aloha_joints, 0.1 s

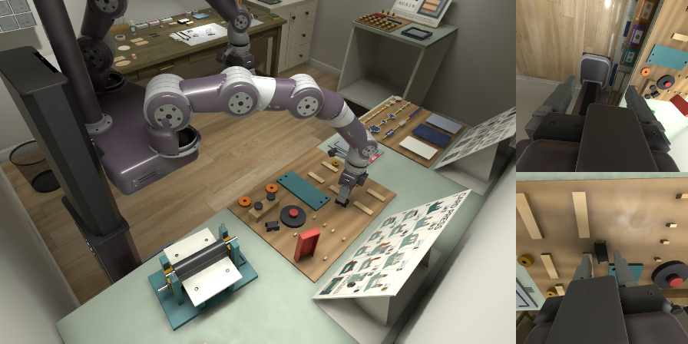R joints 34 83 2 50 0 45 46, 505 -487 897, -1 1 -100, -99 -17 1, 43. L joints -33 28 11 96 0 46 33, 413 -42 1147, 0 0 -100, 0 -100 0, 94. Torso joints 869. Base. Camera -246 -766 1679, 53 49 -69, 71 -70 5
[-0.580, 0.485, 0.184, 1.670, -0.001, 0.802, 0.581, 1.00, 0.591, 1.451, 0.038, 0.868, 0.000, 0.793, 0.809, 0.45, 0.869, 0.000, 0.000, 0.000]

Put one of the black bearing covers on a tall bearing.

[-0.581, 0.483, 0.185, 1.673, -0.001, 0.801, 0.581, 1.00, 0.591, 1.499, 0.032, 0.826, 0.000, 0.787, 0.809, 0.45, 0.869, 0.000, 0.000, 0.000]
